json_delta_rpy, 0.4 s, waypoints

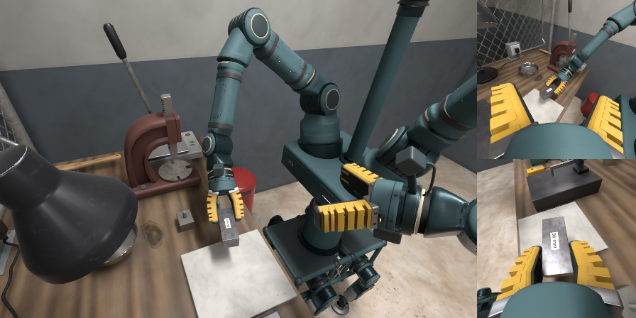R 534 96 95, 18 81 -56, 98 -21 0, 38. L 430 281 316, 49 -83 -27, -86 -50 0, 87. Camera 699 489 597, -35 -72 -60, -91 41 5

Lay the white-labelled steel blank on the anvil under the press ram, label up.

{"right": {"position": {"x": -30.3, "y": -149.1, "z": 1.6}, "rotation": {"roll": 0.1, "pitch": 0.0, "yaw": -22.2}, "grip": 0.03}, "left": {"position": {"x": -0.7, "y": -0.5, "z": 0.4}, "rotation": {"roll": 0.0, "pitch": -0.1, "yaw": 0.0}}}
